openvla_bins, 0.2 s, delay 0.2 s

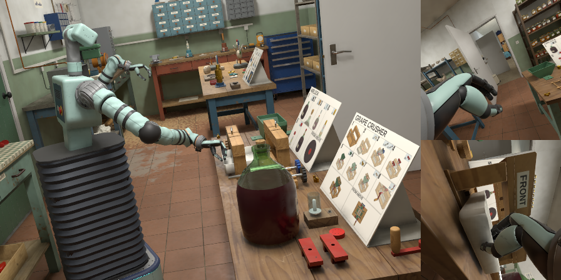R 60 79 1947, 47 81 -36, 82 -55 -16, 1, tips 13 27 104, 20 39 105, 3 42 105. L -369 -366 2521, 59 81 1, -79 58 -21, 19, tips 13 -23 105, 20 -55 105, 5 -55 105. Base. Camera 1409, -15 -95 -27

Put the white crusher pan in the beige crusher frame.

128 128 128 128 128 128 18 128 127 128 129 130 128 128 130 127 128 128 128 128 128 128 61 128 128 128 128 128 128 128 128 128 128 128 128
